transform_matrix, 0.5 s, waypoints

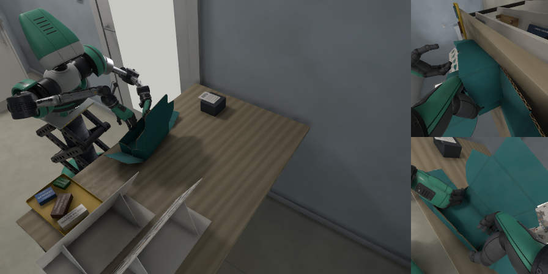R 486 -44 952, -17 -4 -98, 95 24 -18, 54, tips 15 13 124, 21 81 125, 4 81 125, -13 82 121, -27 84 109. L 568 110 875, 90 -6 -43, 7 100 0, 0, tips 17 -43 122, 23 -55 125, 5 -55 125, -12 -50 120, -28 -53 109. Base. Camera 1357 -885 1931, -32 65 -69, 90 43 -1
right matrix: -0.246 0.953 -0.175 0.486 0.969 0.242 -0.042 -0.044 0.002 -0.180 -0.984 0.952; gripper: 0.054; thumb: 0.015 0.013 0.124; index: 0.021 0.081 0.125; middle: 0.004 0.081 0.125; ring: -0.013 0.082 0.121; little: -0.027 0.084 0.109
left matrix: -0.434 0.065 0.899 0.568 0.031 0.998 -0.058 0.110 -0.901 0.003 -0.435 0.875; gripper: 0.000; thumb: 0.017 -0.043 0.122; index: 0.023 -0.055 0.125; middle: 0.005 -0.055 0.125; ring: -0.012 -0.050 0.120; little: -0.028 -0.053 0.109
base: 0.000 0.000 0.000

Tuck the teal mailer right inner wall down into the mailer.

right matrix: -0.573 0.817 -0.061 0.502 0.820 0.570 -0.053 -0.094 -0.009 -0.081 -0.997 0.980; thumb: 0.015 0.012 0.124
left matrix: -0.434 0.063 0.899 0.569 0.031 0.998 -0.055 0.110 -0.900 0.004 -0.435 0.872; thumb: 0.020 -0.071 0.107; index: 0.019 -0.035 0.115; middle: 0.005 -0.048 0.122; ring: -0.011 -0.045 0.118
base: 0.000 0.000 0.001
